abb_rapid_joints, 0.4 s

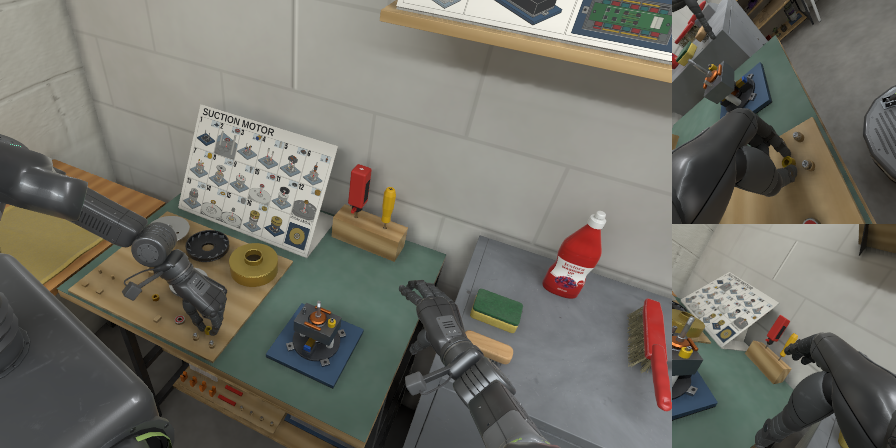R joints 95 53 -127 86 -136 -30 -134, 558 -183 152, 33 56 -76, 49 59 64, 96, tips 15 -12 123, 21 106 124, 4 106 125, -13 107 122, -28 104 102. L joints 84 62 -117 118 84 -26 -22, 343 176 24, 0 0 -100, -30 95 0, 2, tips 15 -35 124, 16 -60 125, 7 -44 63, -9 -41 57, -21 -41 52. Torso joints 319. Base. Camera -17 -388 868, 63 44 -64, 62 -79 7
T_ROB_R: MoveAbsJ [95.2,52.9,-127.5,86.4,-135.6,-30.4,-134.3], vmax, fine, tool0;
T_ROB_R: g_MoveTo 96.0;
T_ROB_R: Set_thumb [14.9,-12.1,123.1];
T_ROB_R: Set_index [21.1,105.7,124.2];
T_ROB_R: Set_middle [4.0,106.3,125.3];
T_ROB_R: Set_ring [-12.5,106.7,121.6];
T_ROB_R: Set_little [-28.1,104.4,102.2];
T_ROB_L: MoveAbsJ [83.7,62.0,-117.4,117.5,83.9,-26.3,-21.9], vmax, fine, tool0;
T_ROB_L: g_MoveTo 2.2;
T_ROB_L: Set_thumb [15.0,-34.6,124.1];
T_ROB_L: Set_index [16.2,-59.9,125.0];
T_ROB_L: Set_middle [6.6,-43.8,63.4];
T_ROB_L: Set_ring [-9.5,-41.0,57.4];
T_ROB_L: Set_little [-21.5,-40.8,51.8];
Set_torso [319.0];
Set_base [0.0,0.0,0.0];

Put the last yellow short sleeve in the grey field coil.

T_ROB_R: Set_thumb [14.9,-12.0,123.1];
T_ROB_R: Set_ring [-12.6,106.7,121.6];
T_ROB_L: MoveAbsJ [86.0,62.6,-116.0,119.6,83.6,-29.0,-18.5], vmax, fine, tool0;
T_ROB_L: g_MoveTo 0.0;
T_ROB_L: Set_thumb [17.0,-44.6,121.1];
T_ROB_L: Set_index [17.5,-50.2,122.0];
T_ROB_L: Set_middle [6.5,-44.8,62.6];
T_ROB_L: Set_ring [-10.1,-43.6,55.4];
T_ROB_L: Set_little [-21.5,-41.9,50.4];
Set_base [-0.1,-0.1,0.0];
